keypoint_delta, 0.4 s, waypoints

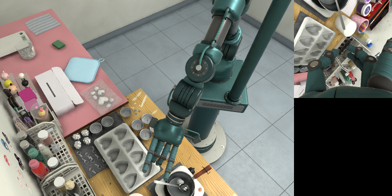R 31 757 314, -38 79 -48, -7 -55 -83, 20, tips 0 -20 144, 35 99 133, 12 18 147, -12 18 147, -35 99 133. Camera 960, 0 80 60, 100 0 0

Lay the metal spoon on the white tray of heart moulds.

R534552463485490493505501498t500500500i500504496m500500500r500500500l500504496
